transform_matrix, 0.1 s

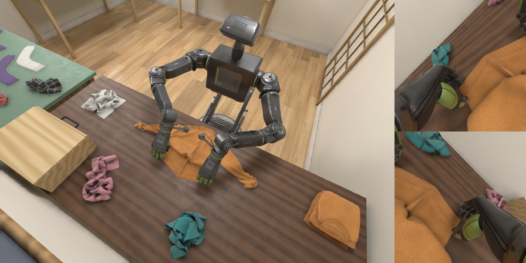R 645 -101 39, 0 0 -100, 100 8 0, 36, tips 15 21 125, 21 72 125, 4 72 125, -13 73 122, -28 75 109. L 645 134 39, 0 0 -100, -100 10 0, 35, tips 15 -22 124, 21 -72 125, 4 -72 125, -13 -73 122, -28 -75 109. Base. Camera 955 217 886, -51 -23 -83, -48 88 5
right matrix: -0.085 0.996 0.002 0.645 0.996 0.085 0.000 -0.101 0.000 0.002 -1.000 0.039; gripper: 0.036; thumb: 0.015 0.021 0.125; index: 0.021 0.072 0.125; middle: 0.004 0.072 0.125; ring: -0.013 0.073 0.122; little: -0.028 0.075 0.109
left matrix: -0.096 -0.995 0.002 0.645 -0.995 0.096 -0.004 0.134 0.003 -0.002 -1.000 0.039; gripper: 0.035; thumb: 0.015 -0.022 0.124; index: 0.021 -0.072 0.125; middle: 0.004 -0.072 0.125; ring: -0.013 -0.073 0.122; little: -0.028 -0.075 0.109
base: 0.000 0.000 0.000

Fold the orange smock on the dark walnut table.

right matrix: -0.084 0.996 -0.002 0.643 0.996 0.084 0.002 -0.099 0.002 -0.002 -1.000 0.028; gripper: 0.037; middle: 0.004 0.072 0.126; little: -0.027 0.076 0.109
left matrix: -0.096 -0.995 0.001 0.644 -0.995 0.096 -0.003 0.134 0.003 -0.001 -1.000 0.027; gripper: 0.036; thumb: 0.015 -0.021 0.124; little: -0.028 -0.074 0.109
